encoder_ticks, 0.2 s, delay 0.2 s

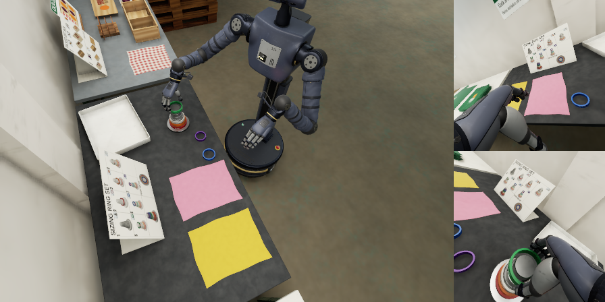R joints 22 39 -11 107 41 -77 25, 563 -284 159, 3 20 -98, 100 -1 3, 75, tips 15 3 125, 21 93 126, 4 93 125, -13 89 122, -27 90 109. L joints 22 27 -10 130 27 -95 31, 509 200 243, 17 -17 -97, -98 0 -17, 96, tips 15 12 123, 21 -106 124, 4 -106 125, -13 -107 122, -28 -104 102. Torso joints 753. Base. Camera 1117 493 1159, -44 -31 -85, -64 77 5
2294,2488,1919,3262,2515,1175,2333,75,15,3,125,21,93,126,4,93,125,-13,89,122,-27,90,109,2297,2355,1933,3527,2351,972,2403,96,15,12,123,21,-106,124,4,-106,125,-13,-107,122,-28,-104,102,753,0,0,2048

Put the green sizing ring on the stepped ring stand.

2247,2471,1909,3226,2487,1250,2312,60,16,17,125,20,83,127,4,88,125,-13,90,122,-28,91,109,2297,2355,1933,3528,2351,972,2403,96,15,12,123,21,-106,124,4,-106,125,-13,-107,122,-28,-104,102,753,0,0,2048
